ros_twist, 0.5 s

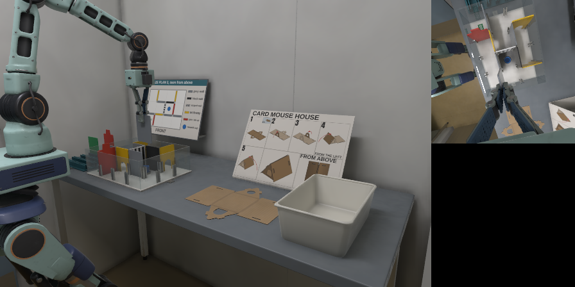R 396 -127 260, 0 1 -100, 100 0 0, 3. Base. Camera -366 -1081 427, 77 60 -23, 61 -79 -2

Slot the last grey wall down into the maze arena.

twist: {linear: {x: -0.011, y: -0.051, z: -0.049}, angular: {x: 0.00, y: 0.00, z: 0.00}}
gripper: {position: 0.000}
cmd_vel: {linear: {x: 0.000, y: 0.000}, angular: {z: 0.000}}
